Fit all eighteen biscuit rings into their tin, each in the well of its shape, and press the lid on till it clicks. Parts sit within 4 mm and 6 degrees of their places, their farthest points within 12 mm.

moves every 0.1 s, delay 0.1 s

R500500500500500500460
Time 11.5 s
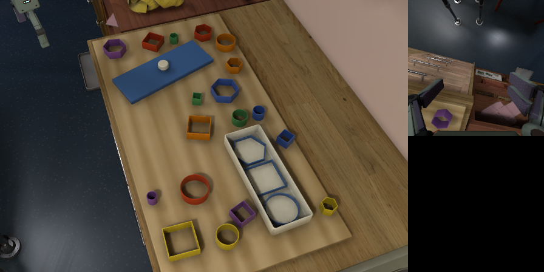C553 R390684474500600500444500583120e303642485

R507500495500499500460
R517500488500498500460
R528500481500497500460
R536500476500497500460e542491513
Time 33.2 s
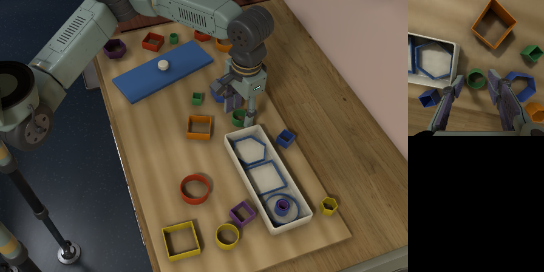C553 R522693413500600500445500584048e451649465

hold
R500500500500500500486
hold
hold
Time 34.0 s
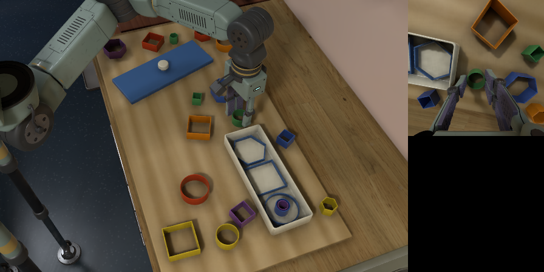C553 R523693413500600500445500584037e451649465

R500478498
R502473492
R505475485
R509482472
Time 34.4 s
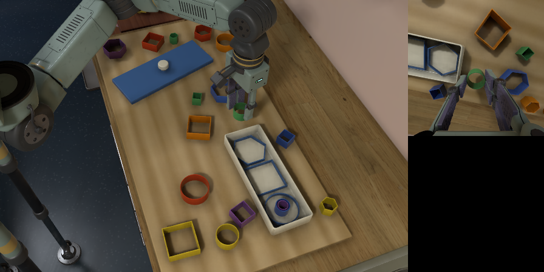C553 R523684411500600500445500584037e452646463

R512491461
R515497454
R515500453
R514501454
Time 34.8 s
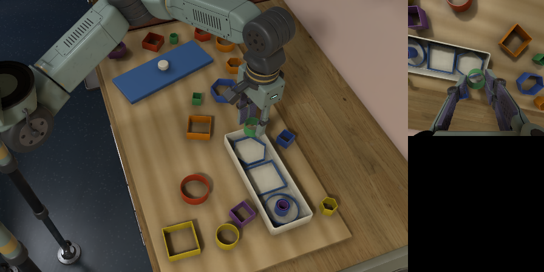C553 R529680394499600500445500584037e461642453

R514501454500500499500
R514501455
R514501455
R514501454
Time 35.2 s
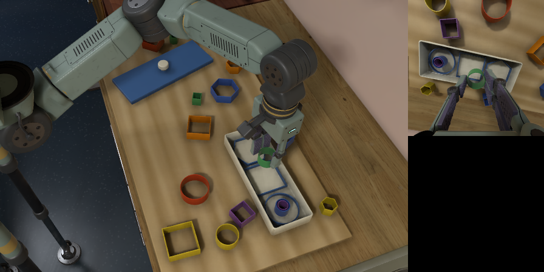C553 R535681373499600500445500584037e472641438

R513501457
R511502464
R508504473
R505505484
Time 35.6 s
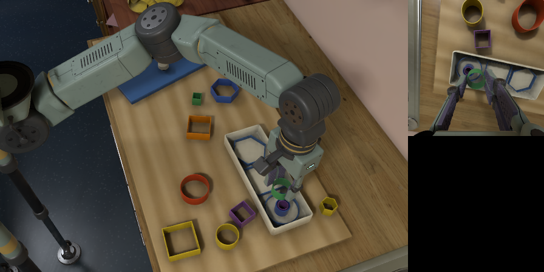C553 R540682356500600500445499584037e480641422

R503505492
R502504498
R501503500
R500503500
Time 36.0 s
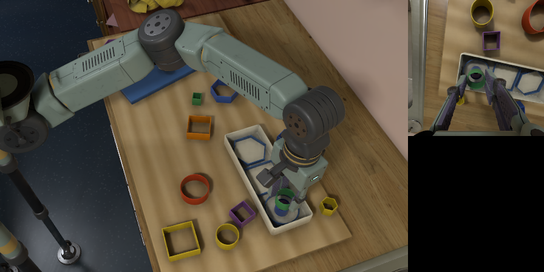C553 R541684353500600500445500584037e482642418

R499503500
hold
hold
hold
hold
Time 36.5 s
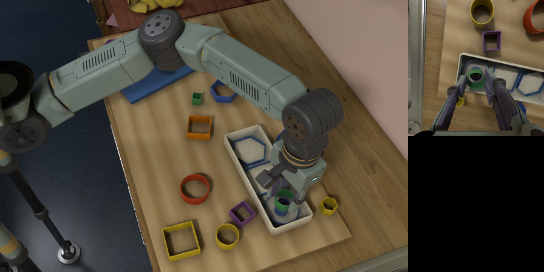C553 R541684353500600500445500584037e482643419

R500501500
R500503500
R500506501
R500509501
R500513500
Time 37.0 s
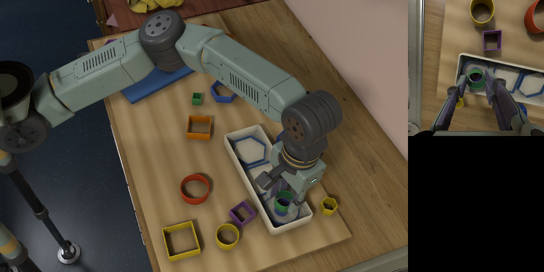C553 R541686353500600500445500584037e482644419

R500515500
R500512500
R500507500500500500510
R500503500500500500504
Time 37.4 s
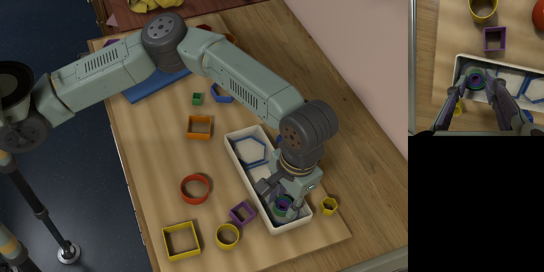C553 R541692353500600500445500584037e483646420

hold
hold
hold
hold
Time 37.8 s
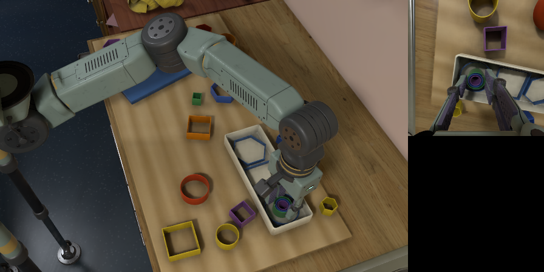C553 R541692353500600500445500584038e483646421

hold
hold
R500490500
R499482499
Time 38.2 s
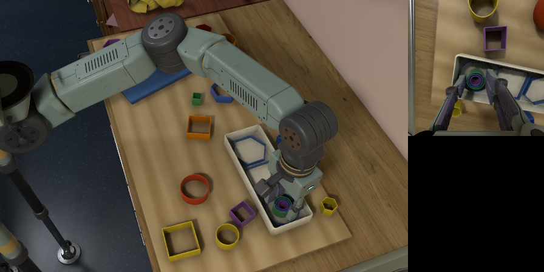C553 R541692353500600500445500584041e483646421

R493483496
R485489491500500500521
R474493485
R464494480e494488503
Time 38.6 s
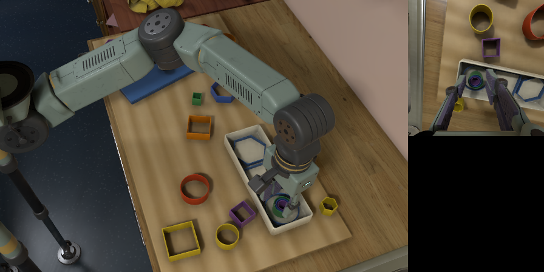C553 R537685350500600500445500584042e482643420

R460497478
R460499479
R465502481
R472503484
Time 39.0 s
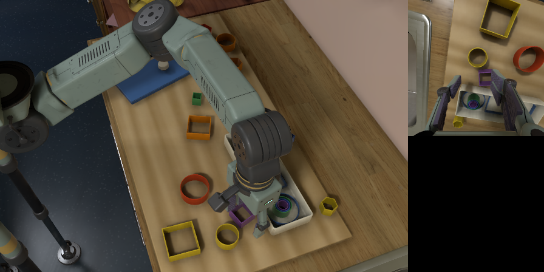C553 R518684340501600500445500584062e480638421

R481505489
R489506495
R496505498
R500504499
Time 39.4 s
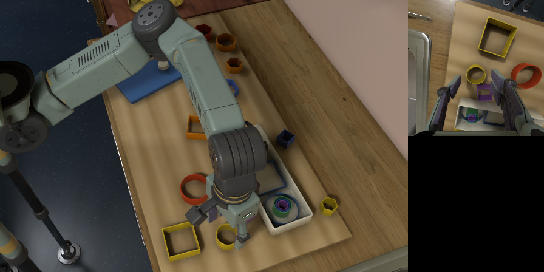C553 R512686337500600500445500584062e480638420

hold
hold
hold
R500505501
R500510501
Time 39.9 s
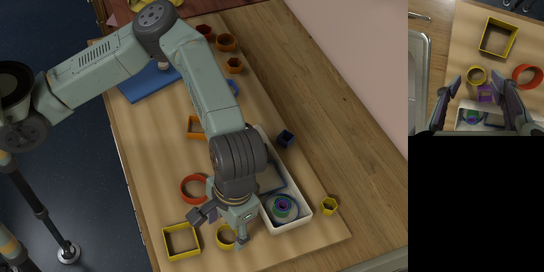C553 R512687337500600500445500584062e480639421

R501512501
R501511500500500500494
R500509500
R500505500
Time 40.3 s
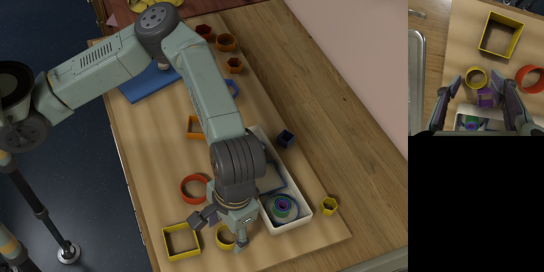C553 R512692337500600500445500584060e481641421

hold
hold
R500500500500500500486
hold
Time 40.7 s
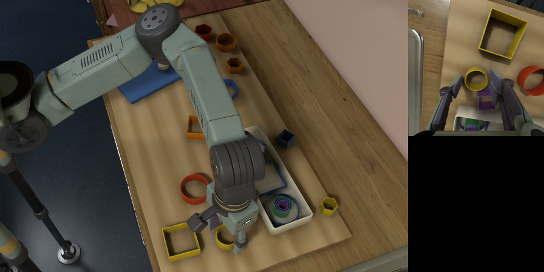C553 R512693337500600500445500584056e481641421

hold
hold
hold
hold
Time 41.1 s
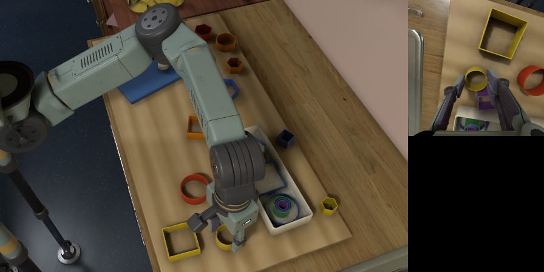C553 R512693337500600500445500584045e481641421

R500489500
R501478500
R506473503
R514475508
